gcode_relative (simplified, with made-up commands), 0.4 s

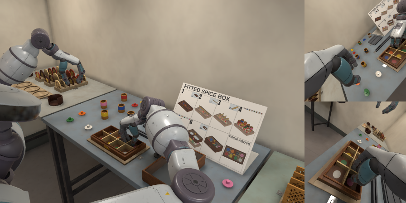R 650 286 834, -1 4 -100, -33 94 4, 21, tips 21 37 153, 34 79 154, 9 78 154. L 496 620 1066, 0 0 -100, -100 0 0, 36, tips 21 -30 153, 30 -86 155, 6 -86 154. Base. Camera 238 -608 1511, 47 77 -43, 86 -51 1

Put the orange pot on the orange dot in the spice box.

T1 G91 G1 X1.5 Y-7.4 Z43.8 A0.0 B0.0 C-0.5 S42.6
T1 M100 (thumb) 0.5 -12.2 0.0
T1 M100 (index) 0.0 11.7 0.0
T1 M100 (middle) 0.9 11.9 0.0
